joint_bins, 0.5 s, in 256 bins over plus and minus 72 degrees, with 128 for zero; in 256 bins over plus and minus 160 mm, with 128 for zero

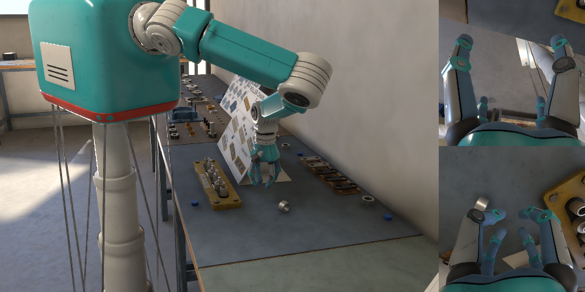R joints 39 65 -77 115 56 -66 -6, 313 -321 88, -1 -2 -100, 34 94 -2, 30, tips 0 -22 123, 21 0 123, 0 22 123, -21 0 123. L joints 53 59 -68 129 -110 86 19, 323 228 222, -1 0 -100, 50 -87 -1, 126, tips 0 73 123, 73 0 123, 0 -73 123, -73 0 123. Torso joints 669. Base. Camera -523 -1038 597, 64 69 -34, 74 -68 -1

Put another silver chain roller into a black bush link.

129 131 126 114 136 139 96 104 128 125 128 131 128 128 128 131 128 125 128 128 128 128 128 128 128 128 128 255 128 128 128 128 128 128 128 128 128 128 128 128 128 128 128 128
